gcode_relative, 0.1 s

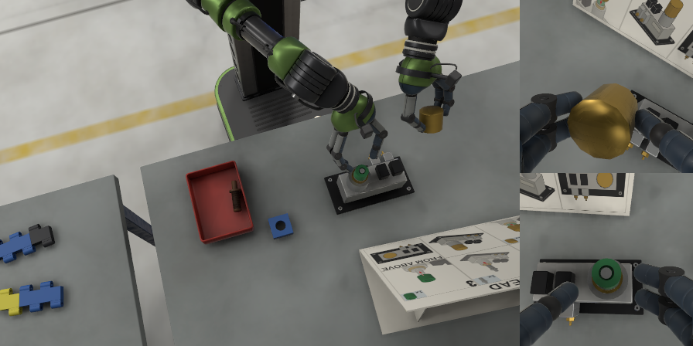R 598 -3 168, 56 2 -83, 3 -100 0, 46, tips 0 -32 145, 12 31 147, -12 31 146. L 577 158 210, 53 22 -82, 37 -93 -1, 41, tips 0 30 145, 12 -28 145, -12 -28 146. Base. Camera 868 -265 1044, -34 5 -94, 33 94 -6

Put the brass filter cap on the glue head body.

T1 G91 G1 X-18.4 Y-9.3 Z10.6 A-0.1 B-0.4 C-0.8 S45.5
T2 G91 G1 X3.1 Y-11.0 Z-1.2 A-0.5 B2.5 C2.8 S26.6
